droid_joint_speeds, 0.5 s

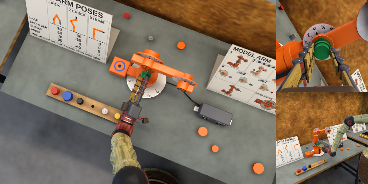R joints -42 29 63 72 -136 79 103, 667 325 154, 100 -1 0, -1 -40 92, 36. Torso joints 266. Base. Camera 405 253 1417, 16 6 -99, 36 -93 0

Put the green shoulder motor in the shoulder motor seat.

[0.03, 0.03, -0.02, -0.04, -0.03, -0.03, -0.01, 0.80, 0.000, 0.000, 0.000, 0.000]
